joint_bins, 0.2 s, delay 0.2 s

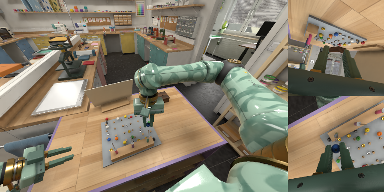R joints 96 46 -89 125 136 -108 135, 344 -154 191, -16 6 -98, 35 94 0, 17. L joints 89 72 -114 119 -54 27 101, 403 185 111, 21 -79 -57, 97 26 -1, 30. Torso joints 358. Base. Head -25 41. Camera 135 -36 553, 69 -32 -65, -43 -90 0

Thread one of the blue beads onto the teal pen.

124 128 127 132 121 132 130 1 128 128 128 128 128 128 128 70 128 128 128 128 128 128
